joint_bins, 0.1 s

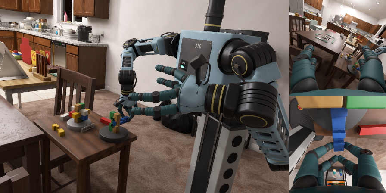R joints 71 64 -105 131 -111 84 -50, 271 -239 825, -19 -16 -97, 53 -85 3, 17, tips 18 -14 131, 19 19 131, -19 5 127, -19 -5 127. L joints -17 26 42 133 -72 69 -114, 406 268 1125, 65 -76 -7, -69 -63 36, 112, tips 19 66 131, 19 -66 131, -19 -66 131, -19 66 131. Torso joints 711. Base. Camera 602 697 1251, -38 -88 -30, -92 36 11

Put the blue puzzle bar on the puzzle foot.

128 126 129 126 129 128 128 5 128 128 128 128 128 128 128 128 128 128 128 128 128 128 128 128 128 128 128 255 128 128 128 128 128 128 128 128 128 128 128 128 128 128 128 128
